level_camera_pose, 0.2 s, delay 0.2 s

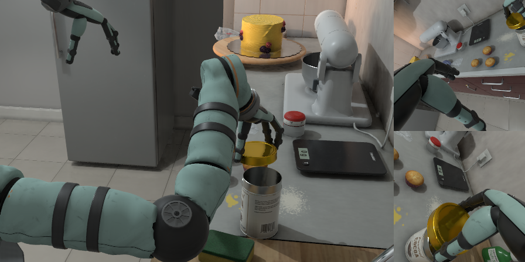R 119 460 861, 2 100 2, 79 -3 61, 80, tips 12 -10 103, 18 84 106, 3 82 106. L -204 293 946, 0 100 0, -79 0 -61, 81, tips 13 10 103, 18 -89 104, 3 -90 105. Camera 636, 0 44 90, 100 0 0
R530615465502600502579497561080t500500500i500500500m500500500 L449573487500600500421500439081t500500500i500500500m500500500

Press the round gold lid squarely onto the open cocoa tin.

R533616461503600501579497561066t503540502i499479502m501490500
